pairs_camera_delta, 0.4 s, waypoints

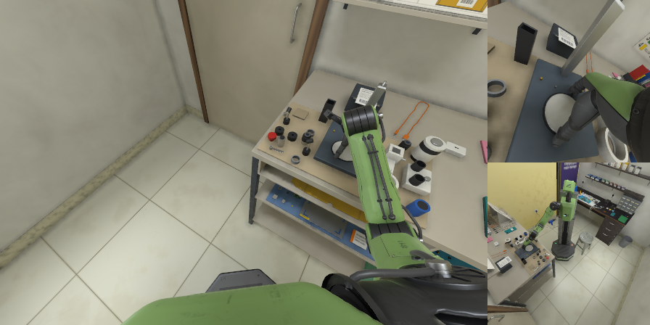R 360 -51 681, 1 57 82, 81 -49 33, 95, tips 15 -9 124, 23 101 126, 7 103 126, -10 40 65. Base. Camera 574, 0 -58 -82

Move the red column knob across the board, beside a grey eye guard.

position x=+0 y=-2 z=+1 grip=-10 thumb thumb_x=+0 thumb_y=+5 thumb_z=+0 index index_x=+0 index_y=-3 index_z=-1 middle middle_x=+0 middle_y=-6 middle_z=+0 ring ring_x=+0 ring_y=+0 ring_z=+1
